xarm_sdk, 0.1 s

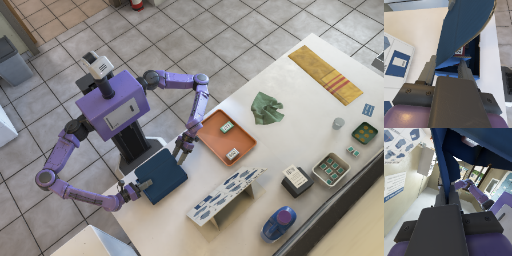R 507 -110 165, 6 98 -18, -84 -5 -55, 10. L 506 76 164, 18 -78 -60, -96 0 -28, 51. Base. Camera 1125 -176 1637, -42 26 -87, 63 77 -8
right.set_servo_cartesian([507.0, -110.4, 164.9, -108.2, 55.0, -18.6])
right.set_gripper_position(87)
left.set_servo_cartesian([505.6, 75.9, 164.0, -154.6, -48.7, -109.7])
left.set_gripper_position(457)
base.move(0.0, 0.0, 0.0)

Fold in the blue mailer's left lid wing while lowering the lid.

right.set_servo_cartesian([485.8, -110.1, 145.3, -102.3, 40.9, -13.7])
right.set_gripper_position(3)
left.set_servo_cartesian([488.1, 75.4, 143.5, -145.1, -46.0, -116.8])
